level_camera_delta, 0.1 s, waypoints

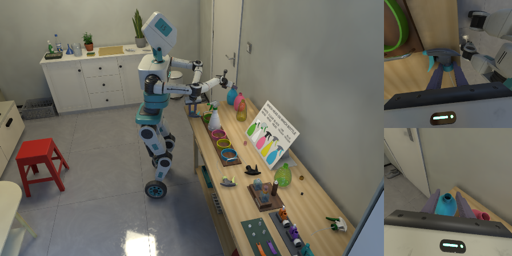R 337 1078 2159, 54 58 61, 75 0 -66, 51. L -19 1221 1983, -6 97 25, -98 0 -20, 31. Base. Camera 1239, -1 57 82, 100 2 0

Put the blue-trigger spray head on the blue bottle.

R500500500501500500490 L500500499500500500495 B500500499
